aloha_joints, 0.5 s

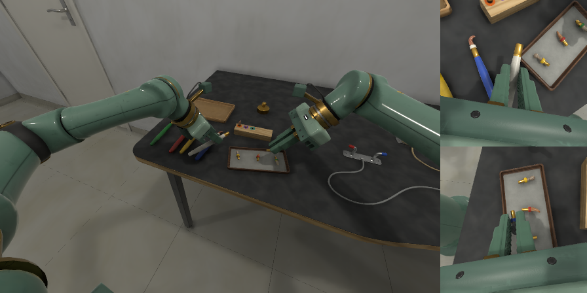R joints 103 8 -84 57 -86 92 -98, 598 60 80, -27 58 -77, 90 43 0, 9. L joints 72 62 -52 119 91 -78 39, 580 229 60, 48 -37 -79, -57 -82 3, 12. Torso joints 160. Camera 226 37 414, 64 32 -70, 45 -89 0
[1.249, 1.074, -0.907, 2.072, 1.593, -1.354, 0.679, 0.11, 1.804, 0.143, -1.472, 0.994, -1.506, 1.598, -1.711, 0.08, 0.160]

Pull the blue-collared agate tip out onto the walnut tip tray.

[1.293, 1.148, -0.927, 1.969, 1.618, -1.489, 0.903, 0.00, 1.684, 0.165, -1.428, 0.980, -1.473, 1.491, -1.709, 0.00, 0.160]
